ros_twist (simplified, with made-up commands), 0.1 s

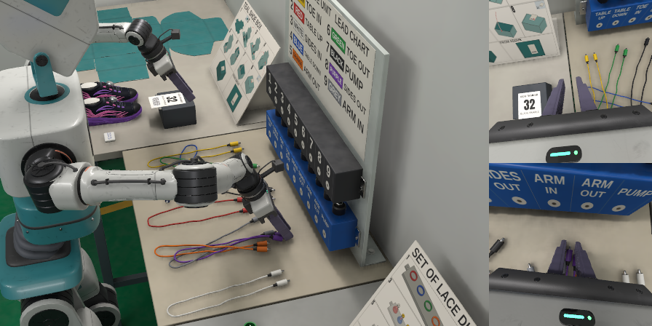R 600 -166 866, 48 -6 -88, -12 -99 0, 20. L 464 361 1020, 50 -1 -86, -2 -100 0, 27. Base. Camera 144 -1413 2047, 22 78 -58, 96 -28 -2

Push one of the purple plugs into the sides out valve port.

right_twist: {linear: {x: -0.064, y: 0.000, z: 0.000}, angular: {x: 0.00, y: 0.00, z: 0.00}}
right_gripper: {position: 0.020}
left_twist: {linear: {x: 0.000, y: 0.000, z: 0.000}, angular: {x: 0.00, y: 0.00, z: 0.00}}
left_gripper: {position: 0.027}
cmd_vel: {linear: {x: 0.000, y: 0.000}, angular: {z: 0.00}}
